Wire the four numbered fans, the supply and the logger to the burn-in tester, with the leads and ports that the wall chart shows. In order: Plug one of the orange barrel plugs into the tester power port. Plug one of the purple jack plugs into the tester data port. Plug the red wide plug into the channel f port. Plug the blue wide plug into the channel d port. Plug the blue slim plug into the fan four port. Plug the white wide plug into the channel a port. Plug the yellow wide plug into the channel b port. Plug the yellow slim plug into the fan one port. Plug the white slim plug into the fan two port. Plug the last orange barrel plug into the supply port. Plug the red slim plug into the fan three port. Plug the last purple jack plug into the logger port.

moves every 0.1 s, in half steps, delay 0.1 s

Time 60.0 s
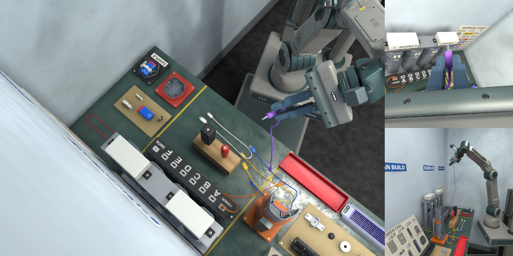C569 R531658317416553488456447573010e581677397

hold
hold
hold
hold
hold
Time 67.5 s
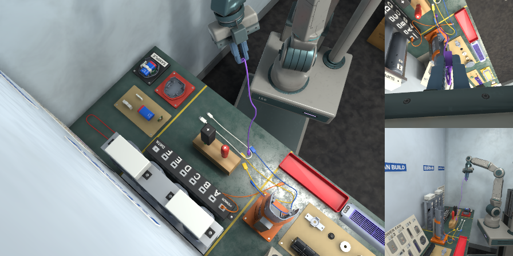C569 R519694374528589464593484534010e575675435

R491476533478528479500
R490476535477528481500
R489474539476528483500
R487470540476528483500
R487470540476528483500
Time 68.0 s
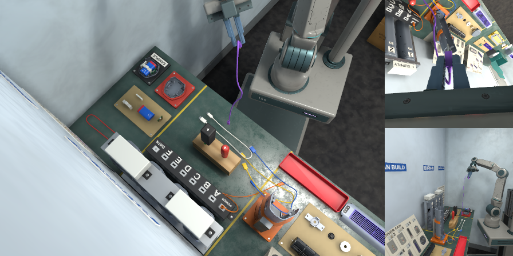C569 R517687383530574440595474515010e578676442

R484472540476526483500
R483476544474526481500
R480482545475526480500
R479500544478528479500
R478516538483526478500
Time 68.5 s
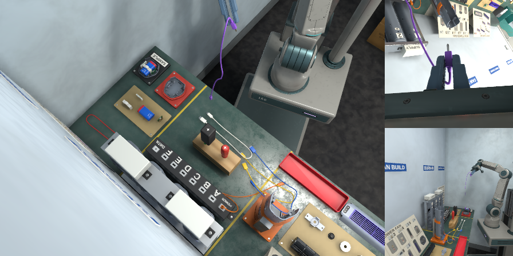C569 R512682394524555420591460500010e581678449

R478532531486524478500
R478540524488522479500
R478546521491522481500
R479546519493520483500
R480546518494516484500
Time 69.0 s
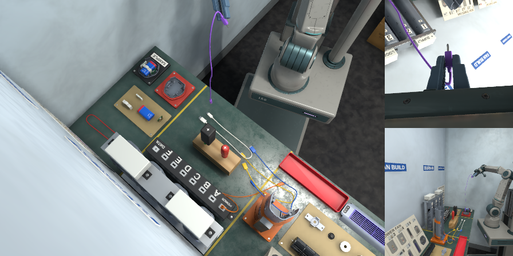C569 R507691400517544412583445489010e584679453

R484546516496512485500
R486550510499510484500
R487554501500508486500
R489554495503508490500
R493546495503506492500e494494484
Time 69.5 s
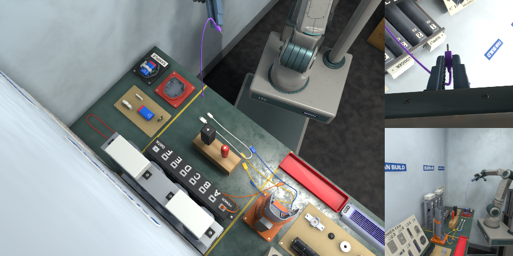C569 R503705402513539409572434482010e583679452

R497528498e496496485
Re496498492
hold
hold
hold
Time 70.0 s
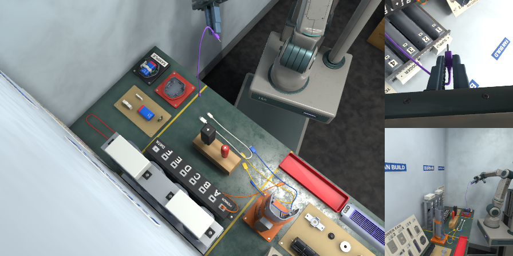C569 R502708402513540409571432480010e583678450

hold
hold
hold
hold
hold
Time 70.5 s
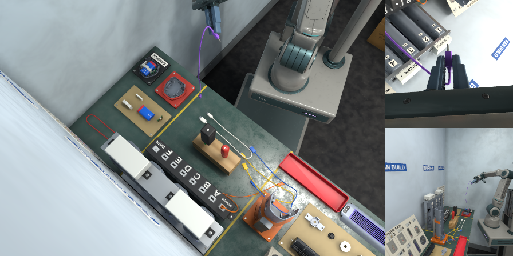C569 R502708402513540409571432480010e583678450

hold
hold
hold
hold
hold
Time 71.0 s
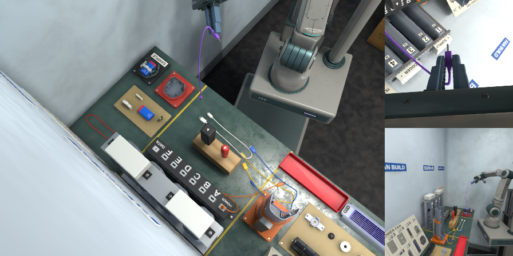C569 R502708402513540409571432480010e583678450

hold
hold
hold
hold
hold
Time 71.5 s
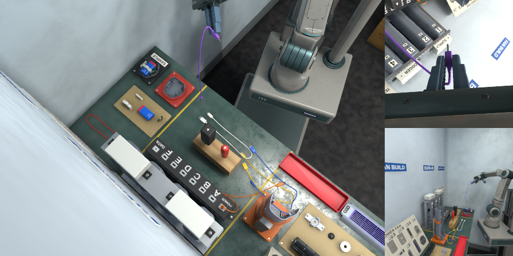C569 R502708402513540409571432480010e583678450

hold
hold
hold
hold
hold
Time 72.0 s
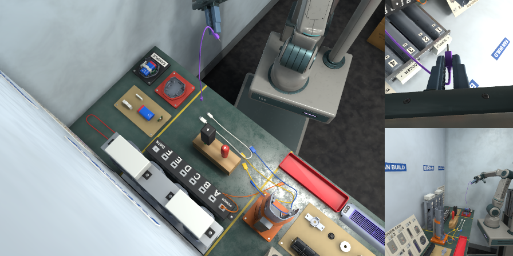C569 R502708402513540409571432480010e583678450

hold
hold
hold
hold
hold
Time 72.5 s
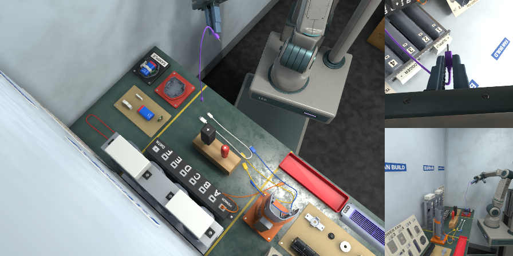C569 R502708402513540409571432480010e583678450

hold
hold
R491500523
R482506546
R475526556500500497500
R475550546
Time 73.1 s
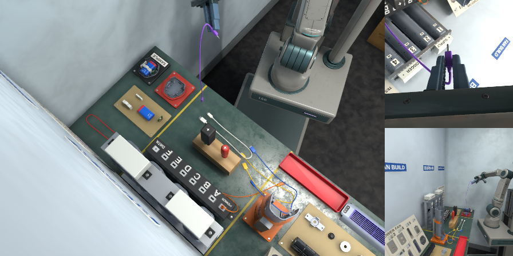C569 R500709408512540409571433480010e579678450

R481574523
R488590504e478508524
R492594477507506500500
R489592453513512499500
R485578428520520497500
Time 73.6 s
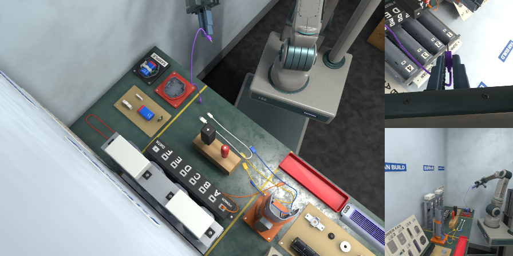C569 R496729409511542410570432477010e573679452

R479566409523526495500
R472566401523528495500
R466572402517528493500
R461574411510528493500
R455576411508528496500e464500368
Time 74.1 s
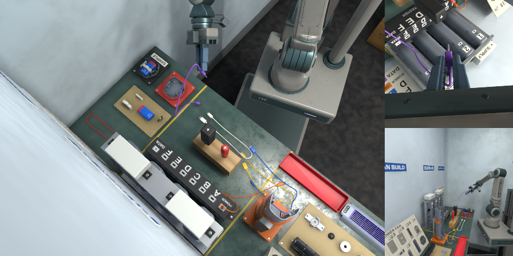C569 R490747387495556417558434452010e570674428

R448580414509526504500e461510359
R442580427514524512500e461518372
R438578436519516521500e465524384
R436578442525510527500e471532393
R435574446527506531500e473538400
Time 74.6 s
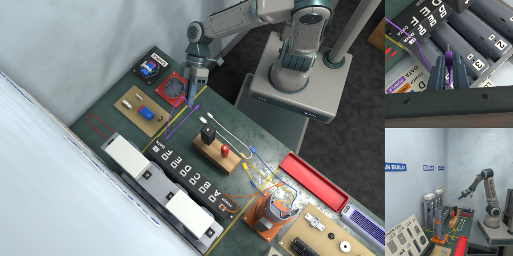C569 R477768369476564427553446435010e560680395

R436570449528504533500
R439568451530504534500
R438568453531504532500
R438566456530502531500
R439564454528500530500e485570401
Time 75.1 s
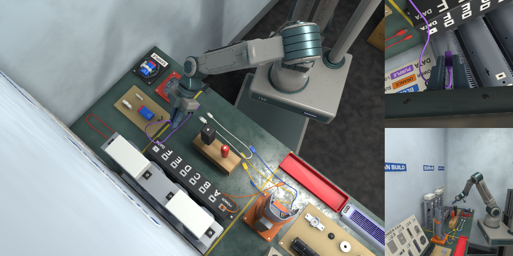C569 R461787358456572446560479423010e555692372

R443564457521500525500e482576408
R450560457514500518500e479574423
R458550465
R470536474
R483520486
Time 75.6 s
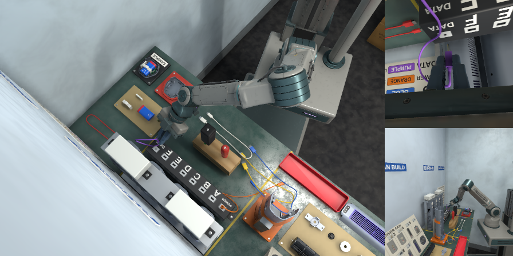C569 R449802349446572457562499421010e549708355

hold
hold
hold
hold
hold
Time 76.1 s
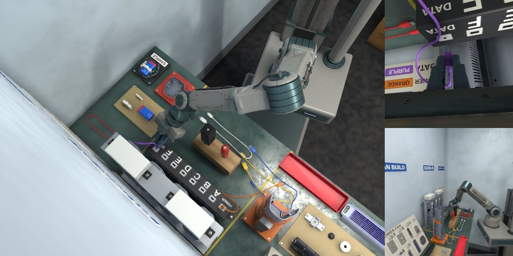C569 R448804348445571456562499421010e548709355

R500498497
hold
hold
hold
R497504500504500498500
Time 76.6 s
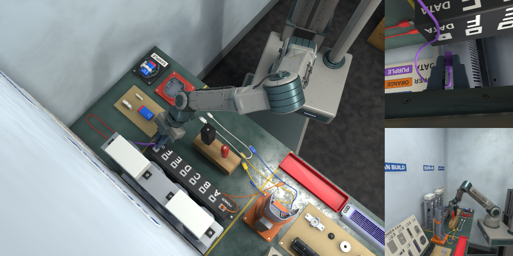C569 R447804347445571456562499421010e548709355

R495510504505502496500
R493512503506502495500
R493512503506500495500
R494510501
R499512502
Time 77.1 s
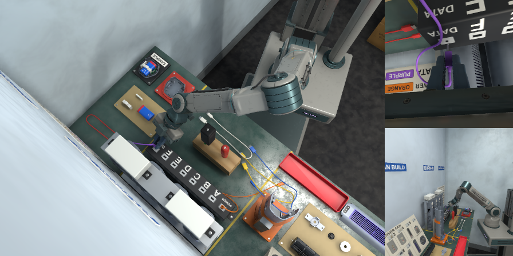C569 R446807348448575460562500421010e546710354

R500514500
R500516500
hold
R502510501
hold
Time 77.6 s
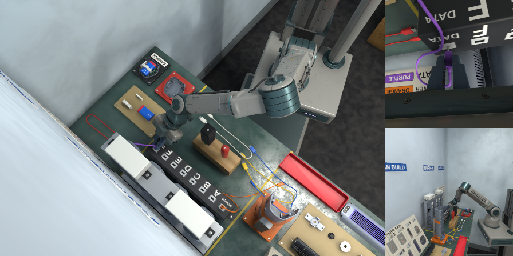C569 R446808347447575459562500421010e545712353

hold
R502512501
R502520501
R502526501
R500526500
R500524500505500493500
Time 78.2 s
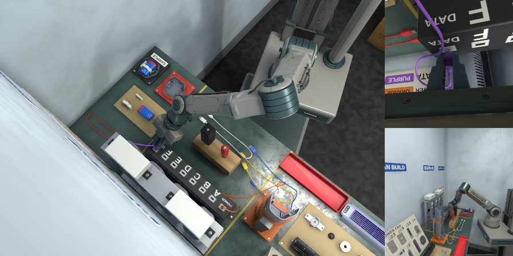C569 R446810348447574459562500421010e544714352

R500518500506500492500
R501516498502500497500
R503514500497500505500
R502506501499500502500
R500496500503500495500
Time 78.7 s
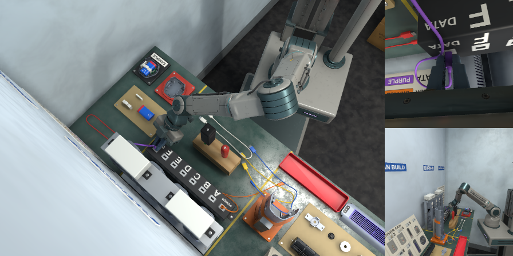C569 R446811348446573458562500421010e545714352

hold
R500494500
hold
hold
R502494501500500500522
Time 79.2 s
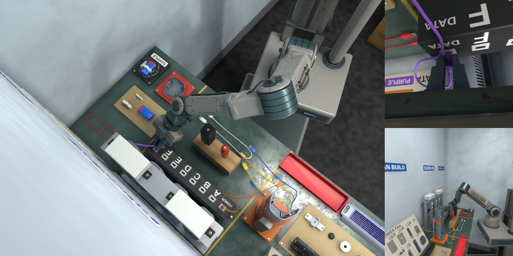C569 R446811347448575460562500421010e544713353

hold
hold
R500502500
R507492505
R518476516
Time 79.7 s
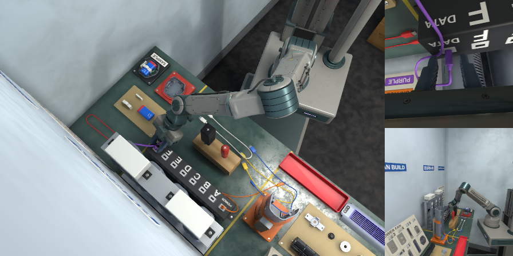C569 R446810348448575460562500421032e545712353

R530456526498502499500
R537444534495502497500
R522452531490508490500
R496478519484512481500
R471504509480518473500
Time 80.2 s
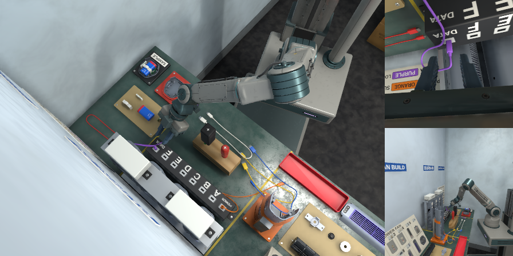C569 R452799354451576457557491419032e549701362

R462514505478518472500
R464514506478518472500
R465514504478518472500
R463514503478520469500
R465514504479520471500
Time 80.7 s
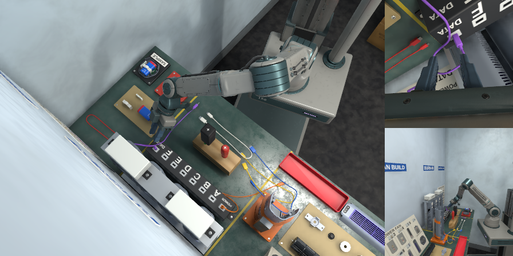C569 R442803355462578449537463415032e534706366

R467514506480518469500
R468514504482518467500
R467512506483518468500
R469512505484518467500
R469512505486518468500
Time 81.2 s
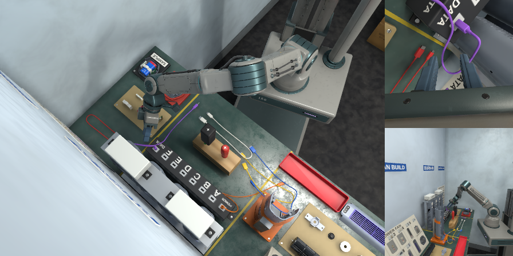C569 R434806356475578442510443419032e521713370

R469514505487518466500
R471512506488518465500e452542515
R471510506489518463500
R471512506493518465500
R472512505493518465500
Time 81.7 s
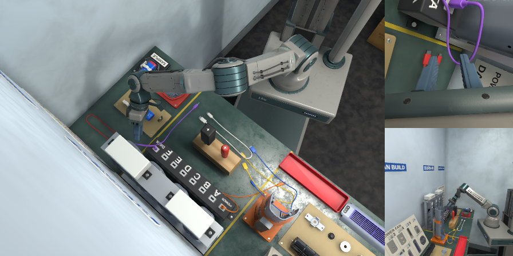C569 R426810358489578438479437425032e509723375

R474512506496518465500
R474512506497518463500
R475512504498518464500
R477512505498520464500
R478512507501520464500
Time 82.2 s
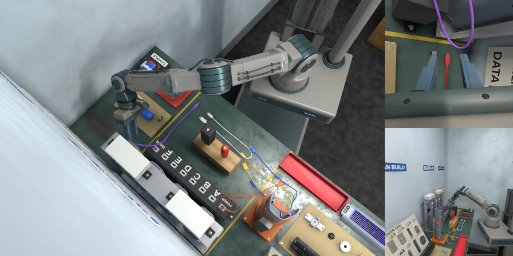C569 R420813359504577436449446433032e499735382

R480512508504520463500
R481512506504520463500
R483510507504520466500
R486512510507520466500
R489512509509520467500
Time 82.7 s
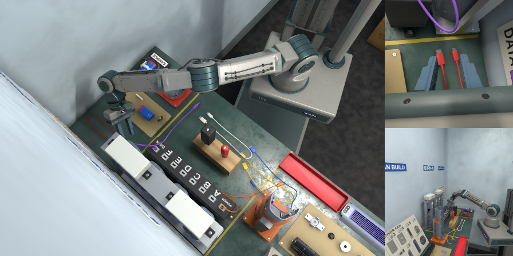C569 R416815361516576437427466441032e491748391

R490512507509522467500
R491510509509522467500
R495518507509522470500
R501536498509520474500
R506546487506514482500
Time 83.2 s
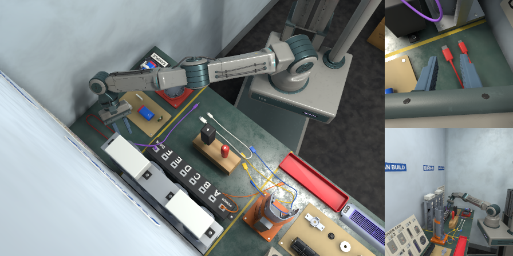C569 R414820362526575440410496456032e486762400

R509548484
R506536487
hold
hold
R500500500
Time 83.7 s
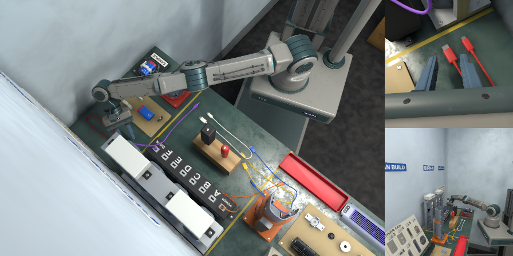C569 R415828360528575440409500458032e486766400

hold
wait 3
R499500502
hold
hold
hold
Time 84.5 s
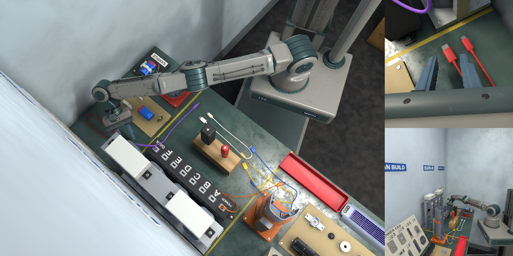C569 R415828360528575440409500458032e485767400

R504510488
R506520477498502499500
R509528474
R507526480
R504524488
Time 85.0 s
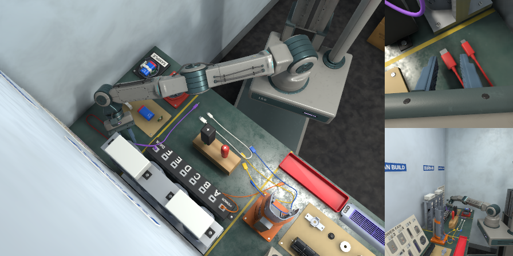C569 R417833355528574439409500459032e486768397

R503522492
R501514498
hold
hold
R500500500500500500468
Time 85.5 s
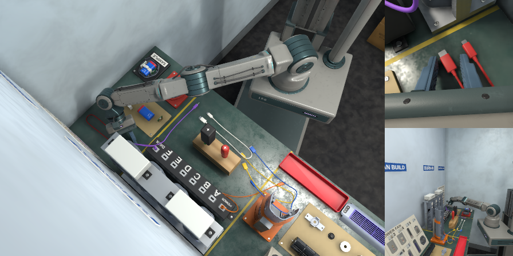C569 R417835355528574439409500459028e486770397

hold
hold
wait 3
R500486500
R500472500
R499456502500498503500
